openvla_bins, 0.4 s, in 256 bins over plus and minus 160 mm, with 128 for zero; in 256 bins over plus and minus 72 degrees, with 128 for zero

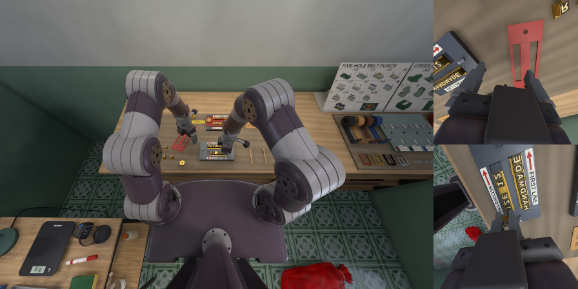R 45 34 782, -7 47 88, 13 -87 47, 15. L -161 -44 836, -1 47 88, -75 -58 30, 88. Base. Head 0 62. Camera 793, 0 -47 -88

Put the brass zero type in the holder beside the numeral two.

60 124 131 129 124 118 25 99 110 138 129 117 104 240 128 128 128 128 128
